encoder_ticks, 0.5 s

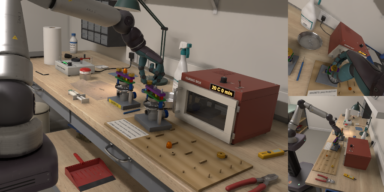R joints -70 40 -71 94 27 39 20, 583 148 164, 0 1 -100, 94 -35 0, 18, tips 15 30 125, 24 63 125, 6 63 124, -10 43 56, -22 42 51. Torso joints 665. Base. Camera -98 -702 456, 58 75 -31, 80 -59 7
1248,2508,1245,3120,2361,2489,2277,18,15,30,125,24,63,125,6,63,124,-10,43,56,-22,42,51,665,0,0,2048

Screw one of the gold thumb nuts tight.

1290,2757,1103,2889,2364,2917,2828,3,18,41,122,23,59,124,6,60,123,-10,44,55,-21,41,52,666,0,0,2048
